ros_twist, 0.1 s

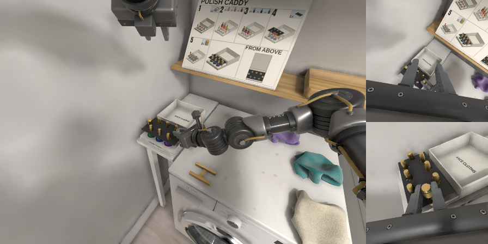R 606 -8 85, 68 57 -46, 64 -77 0, 19. L 565 38 469, 78 -8 -63, -11 -99 -1, 35. Base. Head -3 41. Camera 134 -4 557, 75 -4 -66, -5 -100 0

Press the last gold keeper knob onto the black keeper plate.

right_twist: {linear: {x: 0.001, y: 0.000, z: -0.010}, angular: {x: 0.00, y: 0.00, z: 0.00}}
right_gripper: {position: 0.009}
left_twist: {linear: {x: 0.000, y: 0.000, z: 0.000}, angular: {x: 0.00, y: 0.00, z: 0.00}}
left_gripper: {position: 0.035}
cmd_vel: {linear: {x: 0.000, y: 0.000}, angular: {z: 0.00}}
head: {pan: 0.00, tilt: 0.00}
